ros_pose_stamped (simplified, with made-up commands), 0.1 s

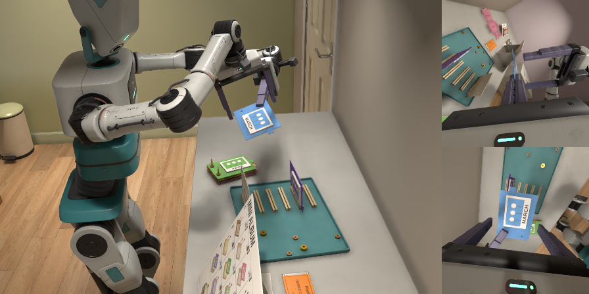R 502 -114 1156, 26 19 -95, -96 -8 -28, 128. L 538 -60 1133, -32 -91 -28, -26 -20 94, 1. Base. Camera 325 -1433 1761, 5 87 -49, 99 -9 -6
right_pose: {position: {x: 0.5015, y: -0.1140, z: 1.1559}, orientation: {x: -0.734, y: 0.660, z: -0.032, w: 0.161}}
right_gripper: {position: 0.1280}
left_pose: {position: {x: 0.5384, y: -0.0602, z: 1.1329}, orientation: {x: 0.772, y: -0.205, z: -0.045, w: 0.600}}
left_gripper: {position: 0.0014}
base: {forward: 0.0000, left: 0.0000, turn_left: 0.000}

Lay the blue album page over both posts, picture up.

right_pose: {position: {x: 0.5063, y: -0.1118, z: 1.1399}, orientation: {x: -0.733, y: 0.659, z: -0.027, w: 0.166}}
left_pose: {position: {x: 0.5384, y: -0.0603, z: 1.1327}, orientation: {x: 0.772, y: -0.205, z: -0.046, w: 0.600}}
left_gripper: {position: 0.0004}
